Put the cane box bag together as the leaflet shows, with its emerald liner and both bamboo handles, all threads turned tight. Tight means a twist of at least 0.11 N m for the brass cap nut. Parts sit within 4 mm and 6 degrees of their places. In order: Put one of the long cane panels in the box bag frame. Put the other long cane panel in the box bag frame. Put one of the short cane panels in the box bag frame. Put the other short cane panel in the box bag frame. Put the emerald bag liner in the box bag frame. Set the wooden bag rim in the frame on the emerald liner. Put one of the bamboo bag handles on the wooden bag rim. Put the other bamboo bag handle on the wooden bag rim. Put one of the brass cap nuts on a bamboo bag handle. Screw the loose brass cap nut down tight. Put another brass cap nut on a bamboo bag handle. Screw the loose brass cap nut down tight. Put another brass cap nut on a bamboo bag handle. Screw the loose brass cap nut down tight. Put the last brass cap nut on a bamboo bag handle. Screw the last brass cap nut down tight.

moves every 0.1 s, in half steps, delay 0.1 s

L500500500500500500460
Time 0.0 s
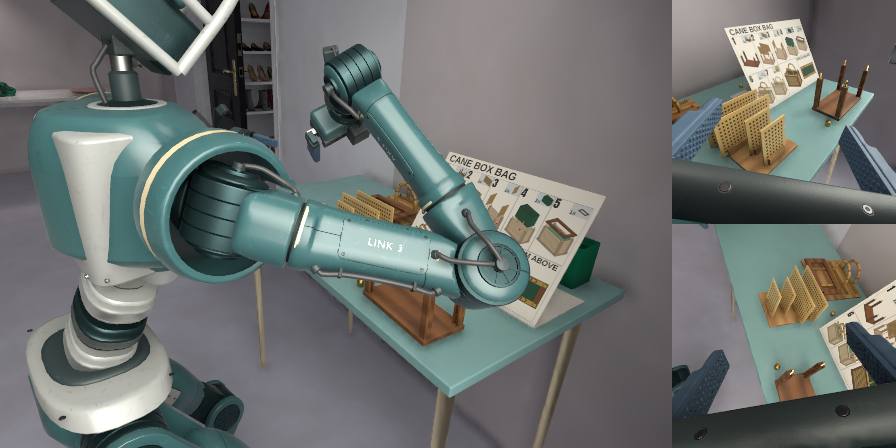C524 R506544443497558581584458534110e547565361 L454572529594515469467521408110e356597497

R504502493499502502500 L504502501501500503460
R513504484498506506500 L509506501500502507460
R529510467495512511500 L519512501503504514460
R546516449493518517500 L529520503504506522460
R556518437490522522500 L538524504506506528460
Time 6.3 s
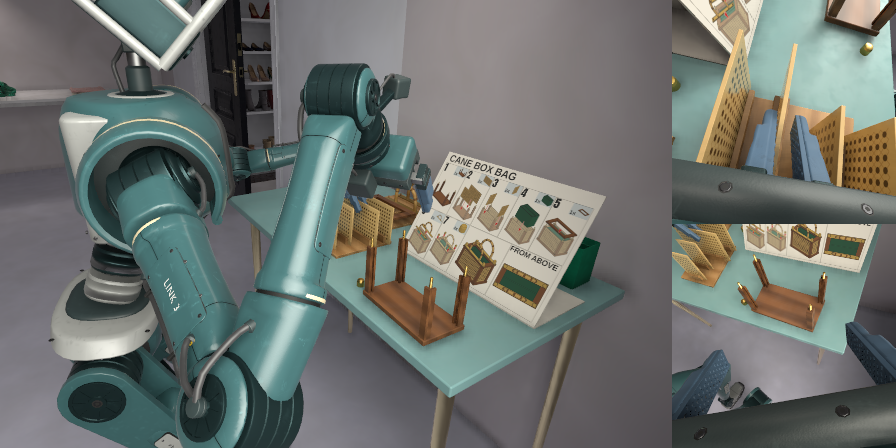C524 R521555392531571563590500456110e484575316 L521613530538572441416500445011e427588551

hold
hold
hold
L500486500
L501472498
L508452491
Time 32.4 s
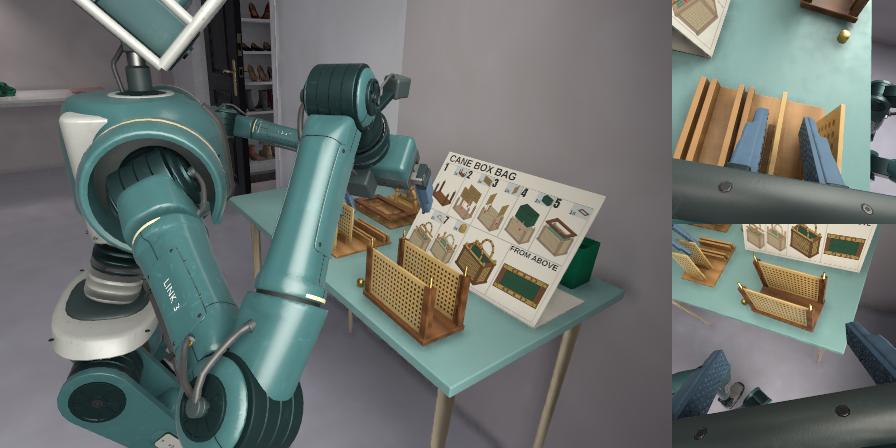C524 R521555392531571563590500456110e484575316 L510613523537574444416501446030e417560563

hold
hold
hold
hold
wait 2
L500488500
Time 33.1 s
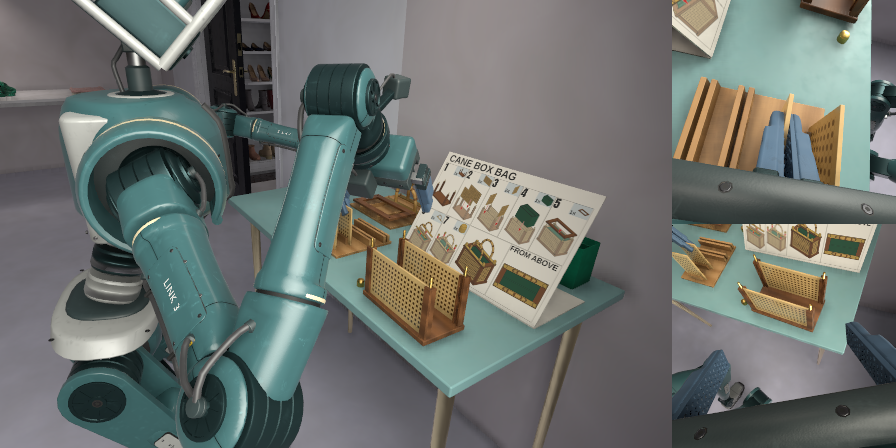C524 R521555392531571563590500456110e484575316 L510613523537574444416501446004e417560563

L500474500500498500500
L503452495500494500500
L508432488500486500500
L512420479500474500500
L517418468500462500500
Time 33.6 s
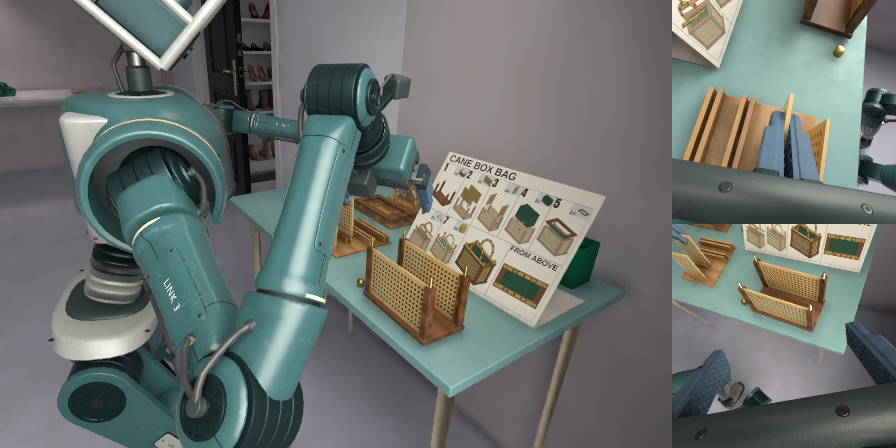C524 R521555392531571563590500456110e484575316 L511603521540574446419501441004e415557563

L518418462498454499500
L520420458498450499500
L523426455499448502500
L524436449499448502500e550468493
L524452439500448500500e569466486
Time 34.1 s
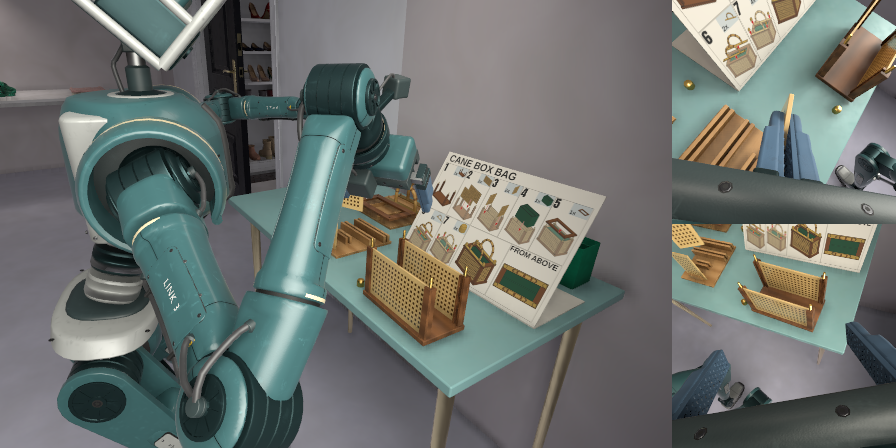C524 R521555392531571563590500456110e484575316 L516581511558574467450500413004e418550563

L525468430500448500500e591466474
L529484421498448499500
L530492415498448499500
L530498412500448500500
L527500412500448500500
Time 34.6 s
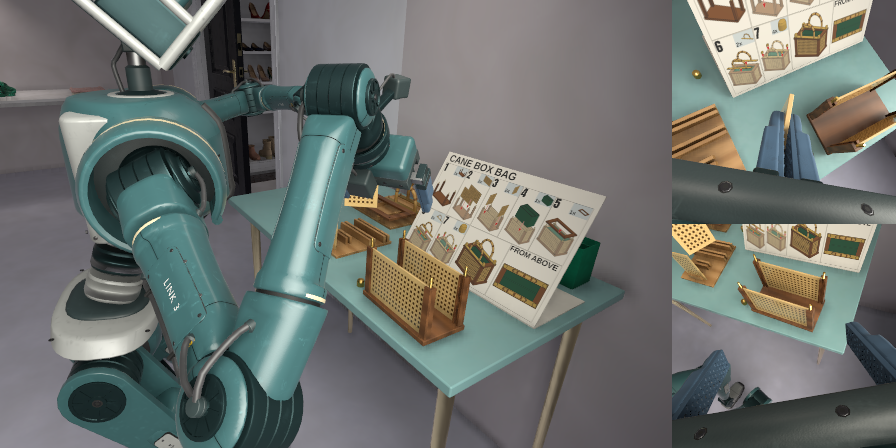C524 R521555392531571563590500456110e484575316 L523574491567574497495500400004e444541555

L527500412500448500500e617474388
L526500414498450499500e601472377
L519500424498458499500e576484389
L515500438500466500500e554490404
L510500459500476500500e533490433
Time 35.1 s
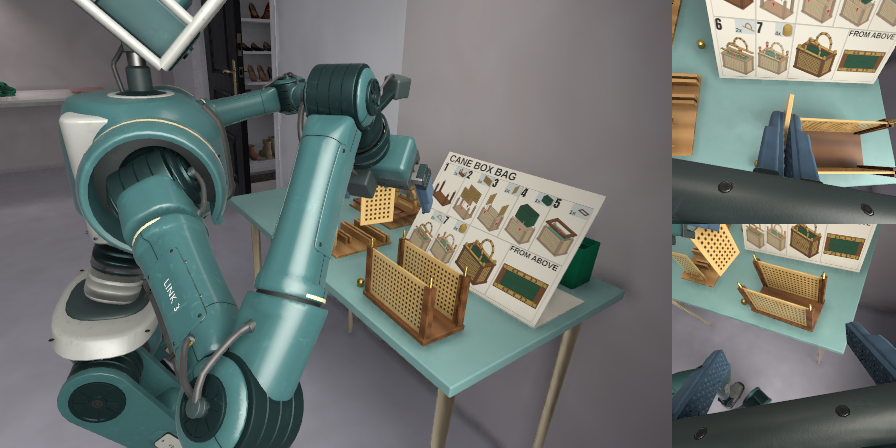C524 R521555392531571563590500456110e484575316 L530574469561574527540500408004e473535526

L505500474500486500500e516486458
L502500489
hold
L500500500
hold
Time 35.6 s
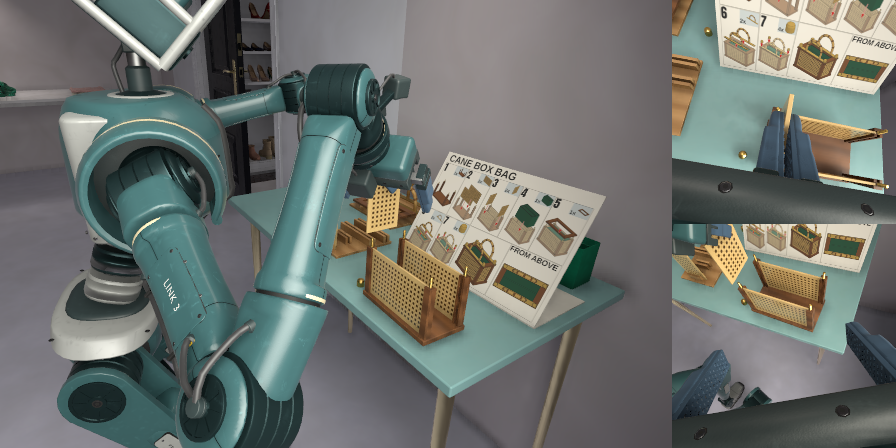C524 R521555392531571563590500456110e484575316 L532574462557574534551500414004e477533515

hold
L505502503
L510506507
L517510511
L520512513
L517510511
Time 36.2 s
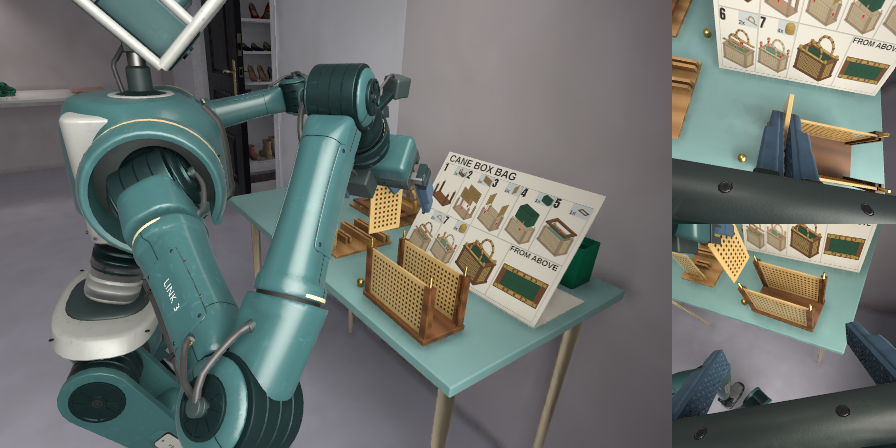C524 R521555392531571563590500456110e484575316 L534575464557574534551500414004e477534516

L510506507
L505504503
hold
L500500500500498500500
hold
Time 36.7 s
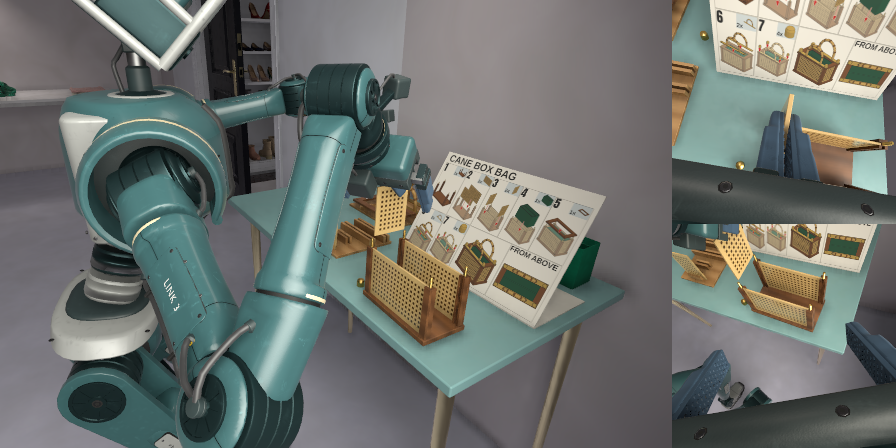C524 R521555392531571563590500456110e484575316 L536577465558574534551500414004e477535517

hold
hold
L500502500
L500504500
L499508502
L499510502
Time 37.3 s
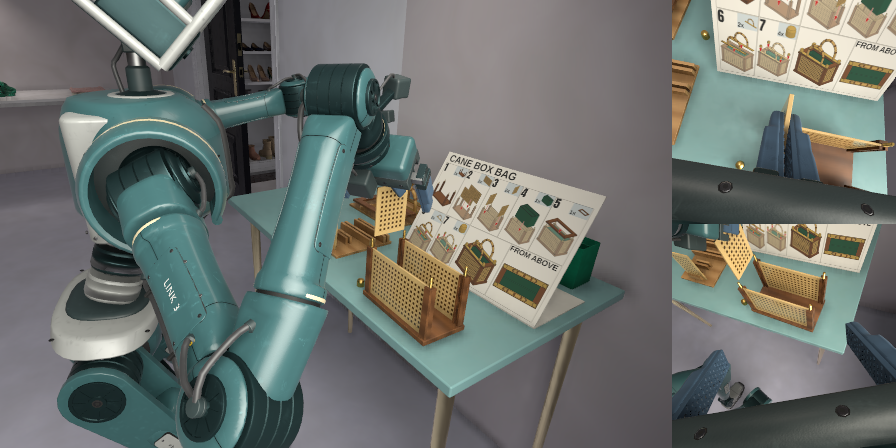C524 R521555392531571563590500456110e484575316 L536577465557574535552500414004e477535516

L500510500
L500510500
L500510500
L500512500
L500512500
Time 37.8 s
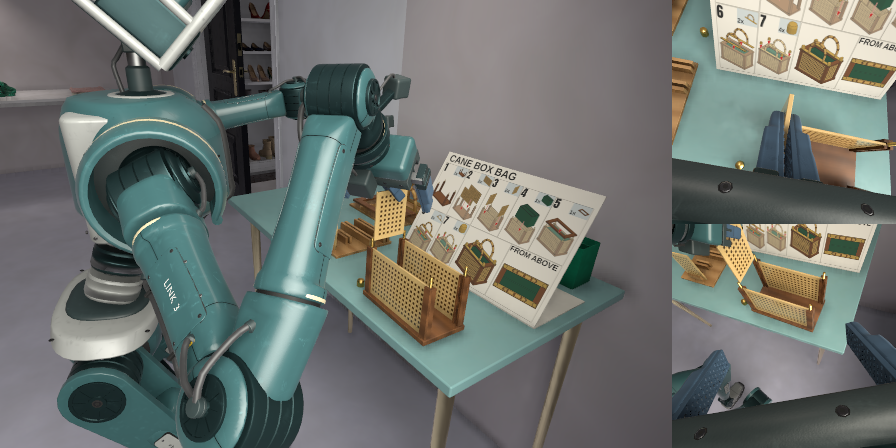C524 R521555392531571563590500456110e484575316 L536580465557574535552500414004e478537517

L498510499
L498510499
L500510500
L500510500
L500510500
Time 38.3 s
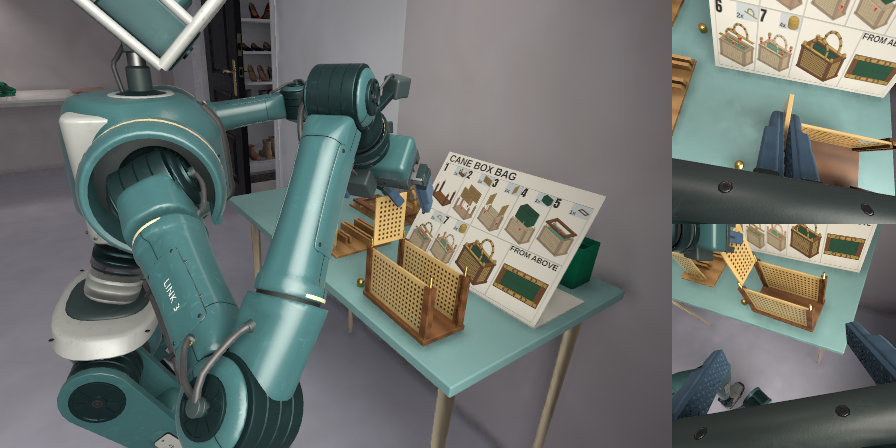C524 R521555392531571563590500456110e484575316 L536583465557574534552500414004e478538517

L500510500
L500510500
hold
L500502500
hold
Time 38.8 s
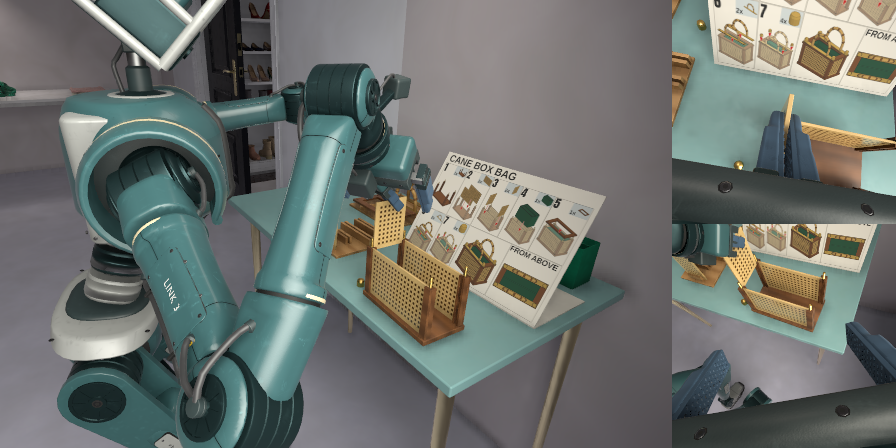C524 R521555392531571563590500456110e484575316 L536585465557574535552500414004e478539517

hold
L500510500
L500522500
L500538500
L500550500
L500558500
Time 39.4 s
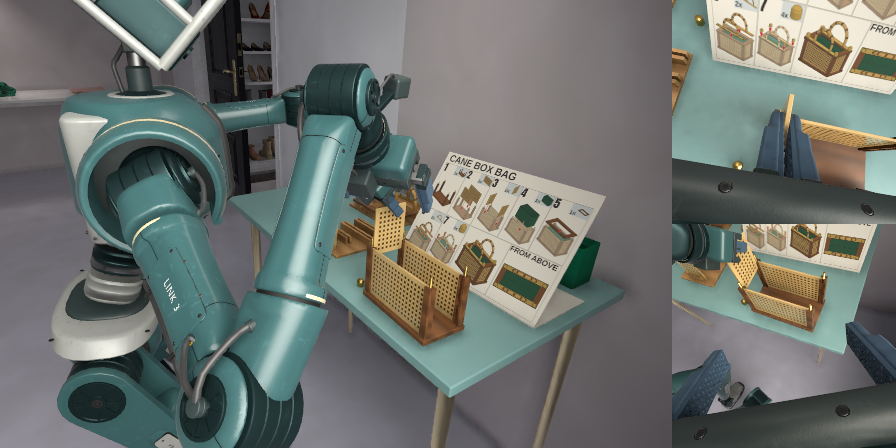C524 R521555392531571563590500456110e484575316 L536590465557574535552500414004e478542517

L500560500
L498558499
L498554499500502500500
L500544500
L500536500
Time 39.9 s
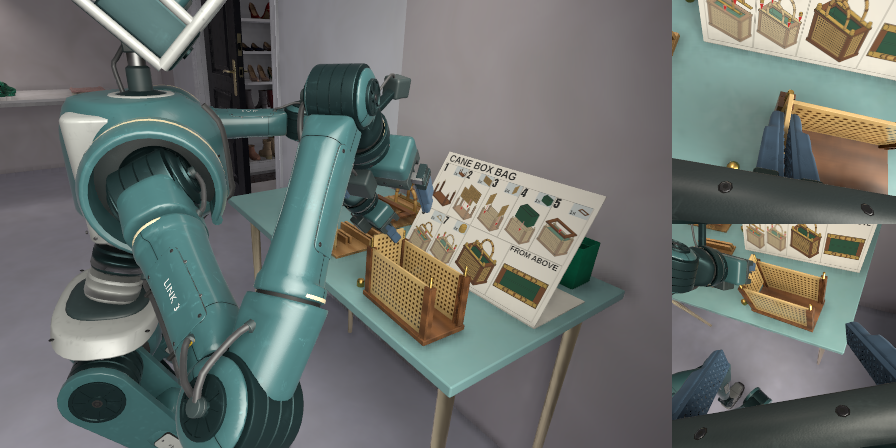C524 R521555392531571563590500456110e484575316 L536605465557574534551500414004e479550516

L500524500
L500514500
L500506500
L500502500500500500517
hold
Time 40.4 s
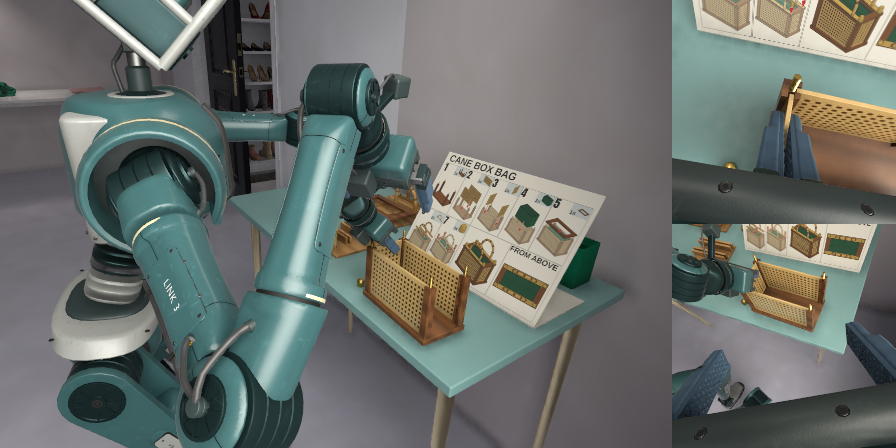C524 R521555392531571563590500456110e484575316 L536611465558574534551500414004e479554515

hold
hold
hold
hold
R497504515500496500460 L499488502e501488498
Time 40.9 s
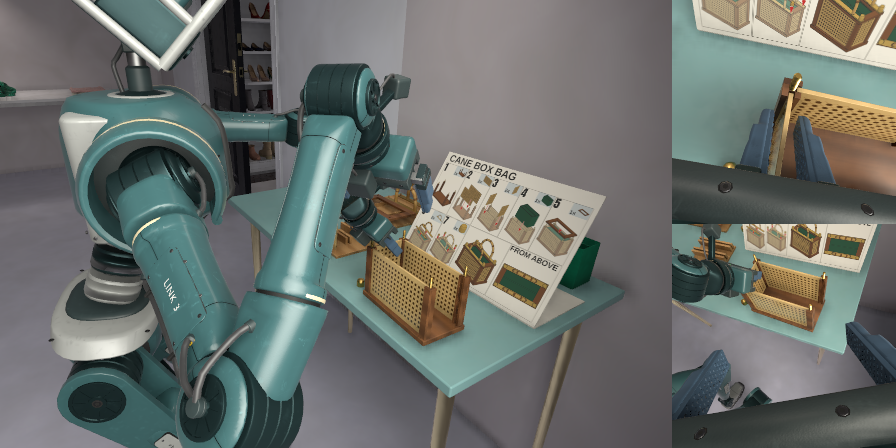C524 R521555392531571563590500456110e484575316 L536611465558574534551500414021e479554515

R493512532500494500460 L499474502e499478504
R488520557500488500460 L499452502
R483528580500482500460 L498436503
R480530592502480501460e546502535 L488428514500506500500
R478532598502478501460e561522557 L475430527501514498500
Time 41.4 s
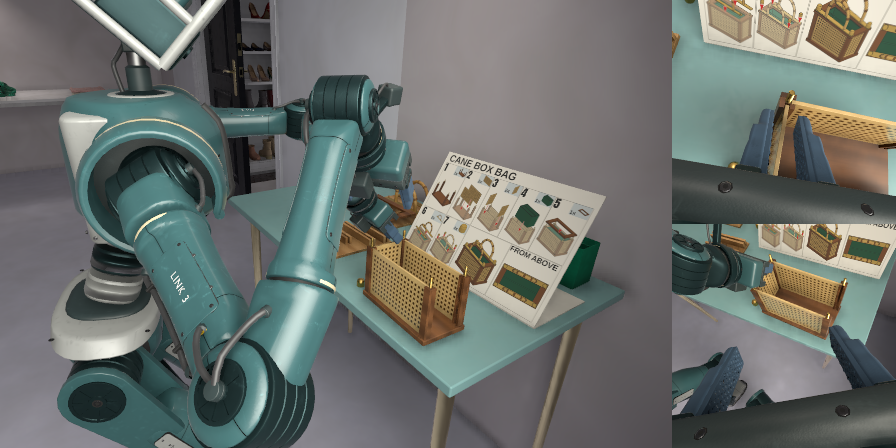C524 R519559404525571565593500464077e487572318 L536602466558574534551500414021e479548517

R479532601503476499462e562530573 L461436541501522498500
R480532602503476499500 L449442552500528500500
R480532602500478500500 L442444558500530500500
R479534601500478500500 L442446558498530499500
R479534601503478499500 L442446558498530499500
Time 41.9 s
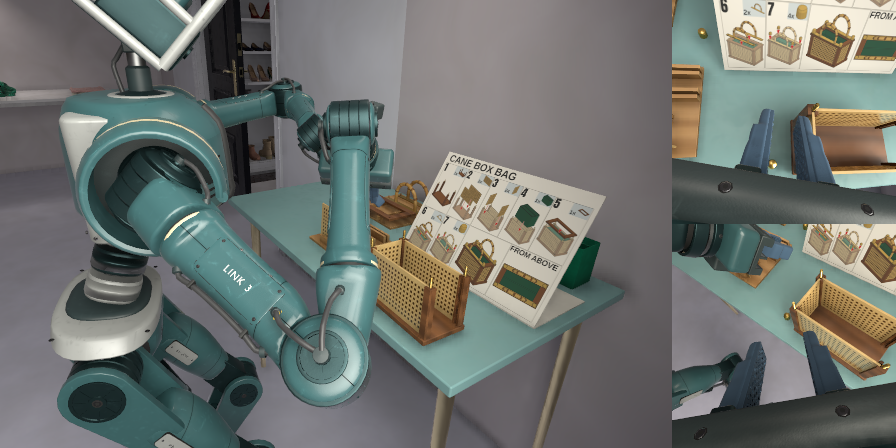C524 R514568432510571570599500485032e503579337 L524584477565573522532500405021e466538537

R480532602503478499500 L442444558500530500500
R481532600500478500500 L441446557500530500500e380486572
R480532599500478500500 L441446557500530500500
R480532599503478499500 L441446557501530498500
R481532600503478499500 L440446558499530497500
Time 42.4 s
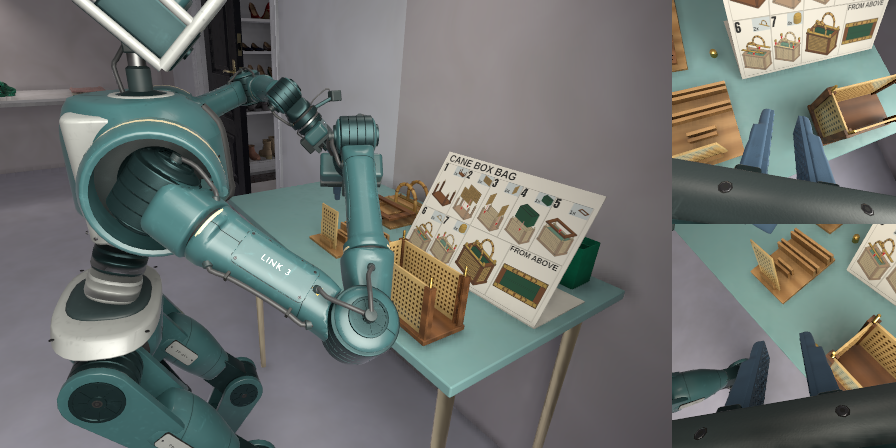C524 R508577459496571570600500506030e511585361 L508569493569573502504499400021e435535557

R481534600500478500500 L440448558498530499500
R481534600500478500500 L439454560500530500500
R481532600503478499500 L437464562500530500500
R483532602503478499500 L435474565500530500500
R484534600501478498500 L434486564500528500500
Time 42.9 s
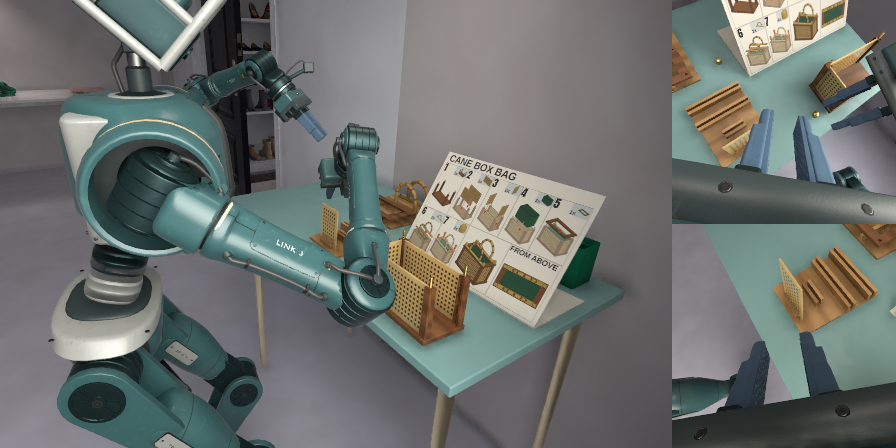C524 R502586486481571568596500527030e512587384 L491556509568571483476500403021e399542563

R484534600500478500500 L439494560501526498500
R482532599500480500500e475490592 L454498544501520498500
R484532597503480499500e469488590 L472500527500514500500
R487528585503482499500e470484578 L487502513
R491522568500486500500
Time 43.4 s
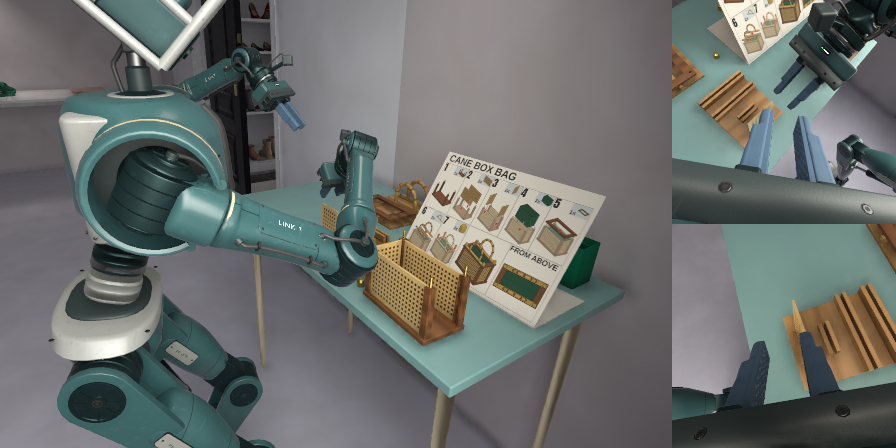C524 R497595513467571563589500547030e507585408 L477554522564570469457500410021e378550558

R492516548500490500500
R496510528
R498504513503498499500
hold
R500498500500500500500
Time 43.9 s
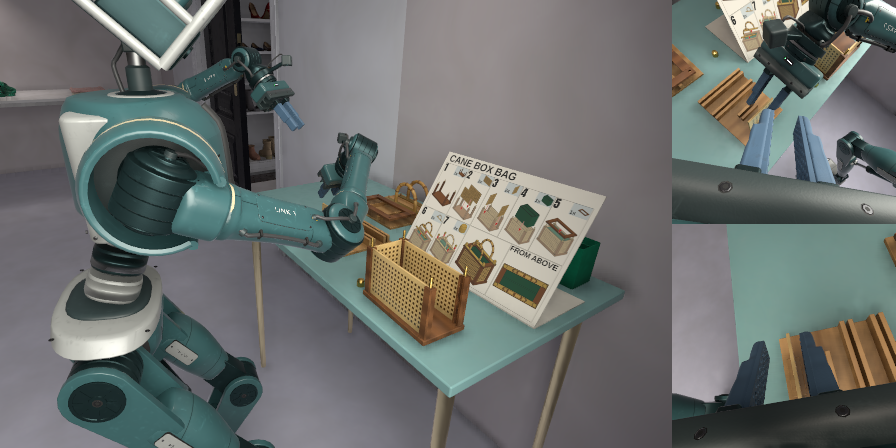C524 R495599524462570560584500554030e502581420 L477554522563571469456500410021e377550558

hold
R500500500
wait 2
R497506501
R496514502
R493526503499498502500
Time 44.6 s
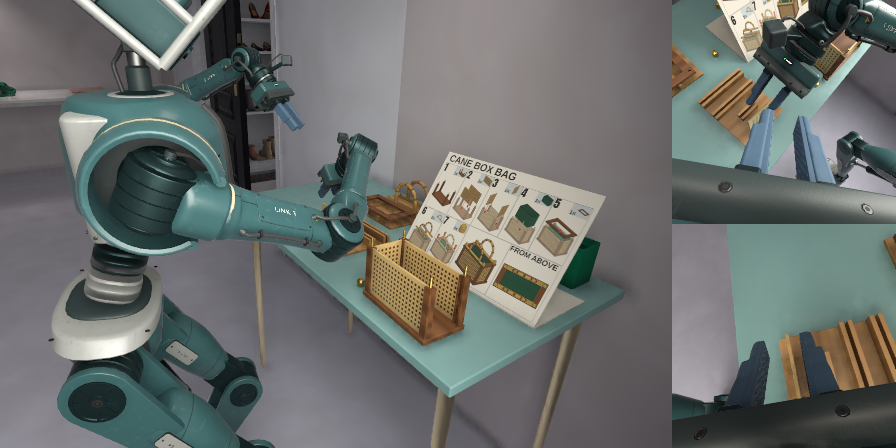C524 R494600524462570560584500554030e502581420 L477554522563571469456500410021e377550558

R492534504
R493538503
R497536501
R500534500
R500530500
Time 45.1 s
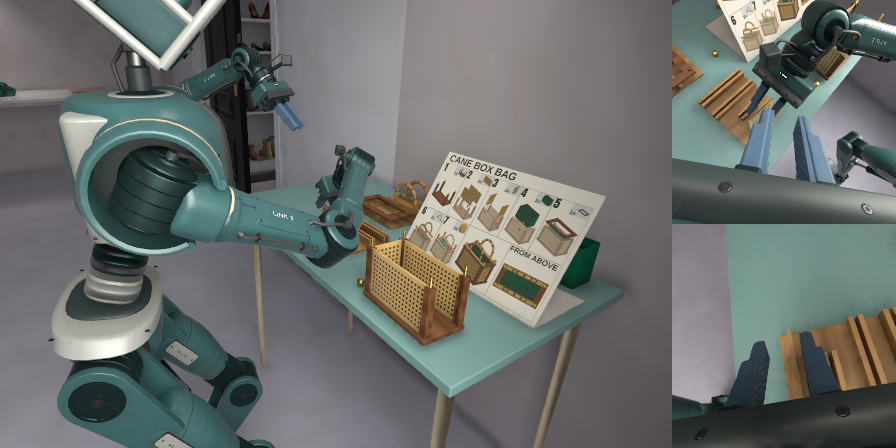C524 R493608525461570559584501555030e500584420 L477554522563571469456500410021e377550558

R500522500
R501514498
hold
R500502500
R499500502500500500470
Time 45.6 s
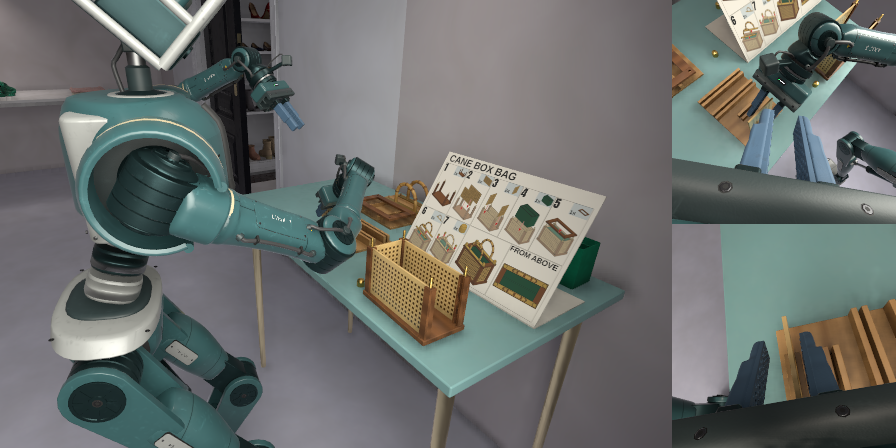C524 R493613525461570559584501555030e499586419 L477554522563571469456500410021e377550558

hold
hold
hold
hold
hold
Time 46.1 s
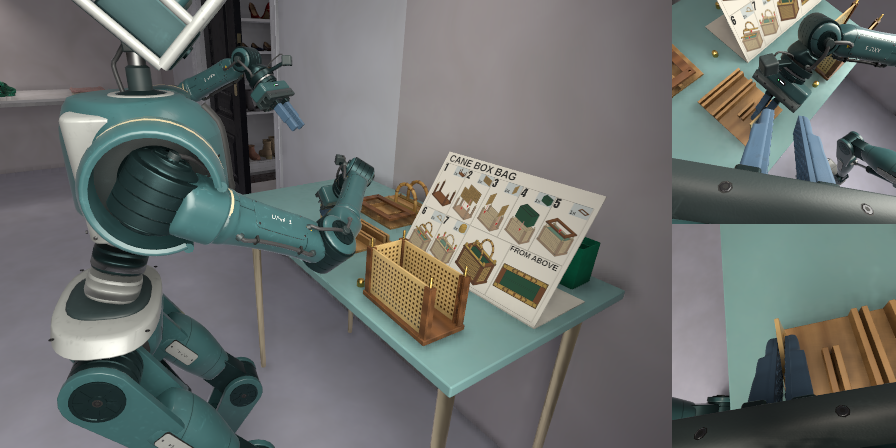C524 R493613525461570559584501555004e499586419 L477554522563571469456500410021e377550558

hold
hold
R500488500
R501472498
R507454490500506500500
R515440477500512500500
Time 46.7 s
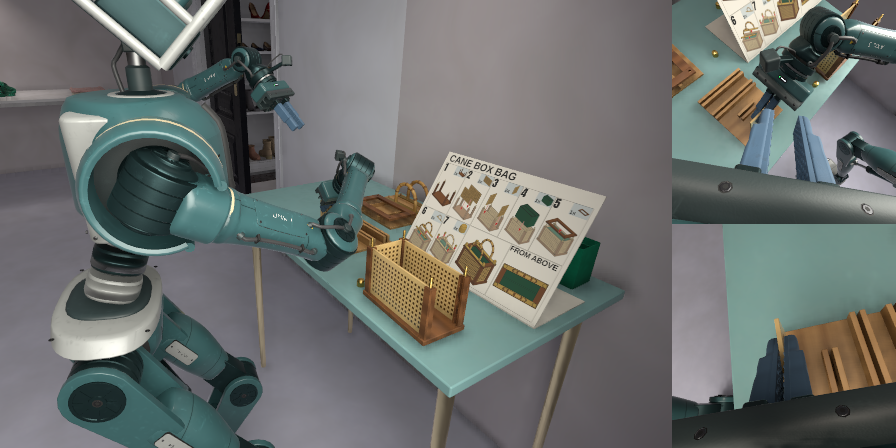C524 R493609525461570559584501554003e499585419 L477554522563571469456500410021e377550558

R530438458500522500500e529500457
R541442441499532502500
R548450428499538502500
R553450424500540500500
R555450421500542500500
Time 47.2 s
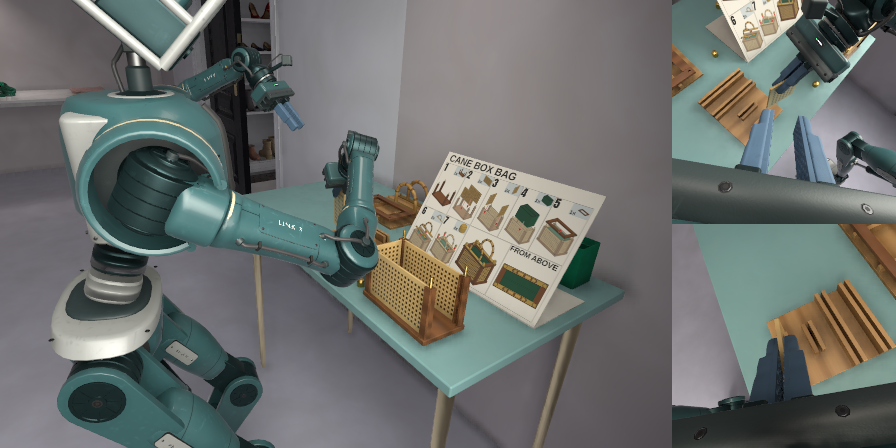C524 R504594510479571568596501529003e507585406 L477554522563571469456500410021e377550558

R555450421499542502500
R555452421499542502500e518494440
R556452422500542500500e514492447
R556456419500542500500
R557462418500542500500
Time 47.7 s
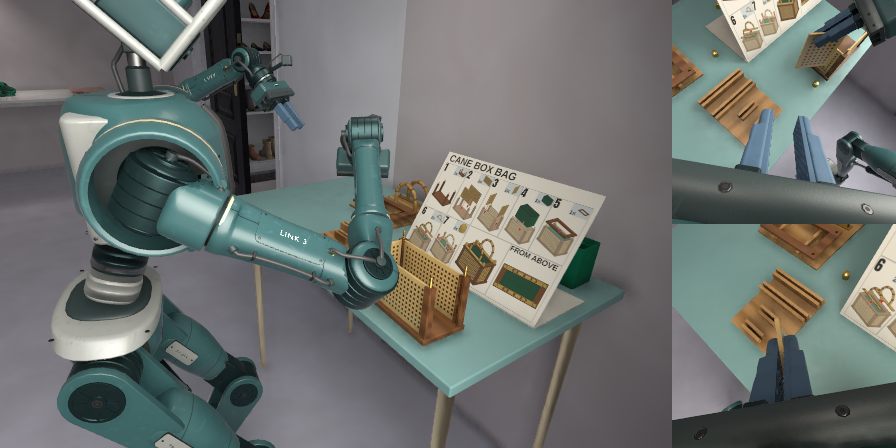C524 R519580489507570571599501489003e513584388 L477554522564571469456500410021e378550558

R558472416500542500500
R560480413497542501500
R562490409497542501500
R562498407500542500500
R562502407500542500500
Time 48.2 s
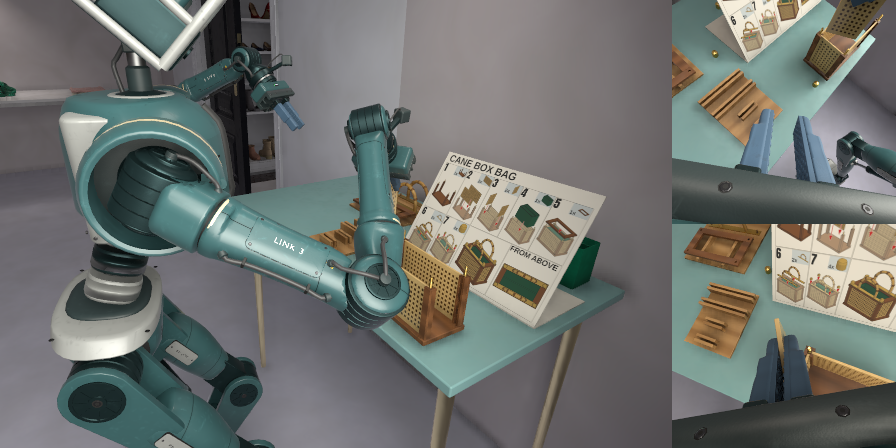C524 R535574465534571562587501451003e515581372 L477554522563571469456500410021e378550558

R562500407498542499500
R559500407498540499500e487500448
R558500409500540500500
R550500421500536500500
R540500436498528499500
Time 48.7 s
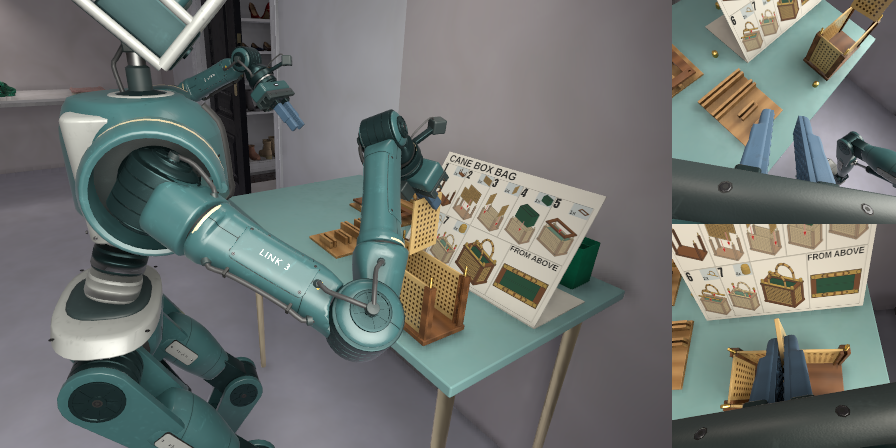C524 R552574439555571545563501422003e512581356 L477554522564571469456500410021e377550558

R527500456498520499500
R516500472500512500500
R508500488
R502500497500502500500
hold
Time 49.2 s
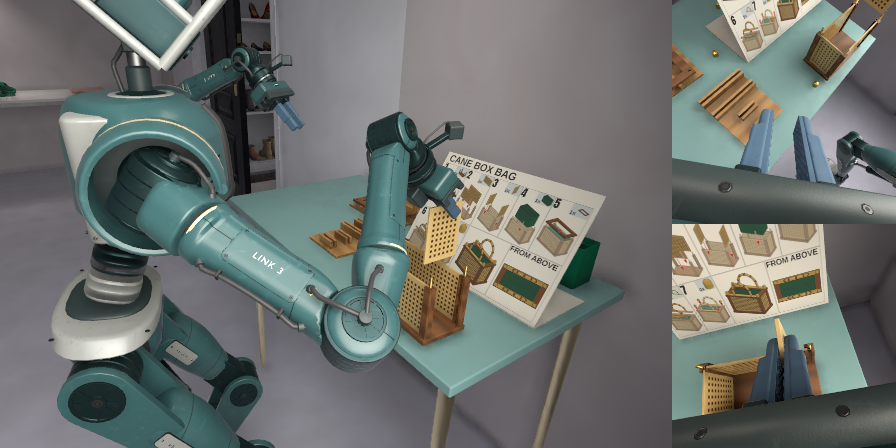C524 R557575431560571537552500415003e510580350 L477554522563571469456500410021e377550558

hold
hold
R505502496
R509504489
R515508484
R519510479
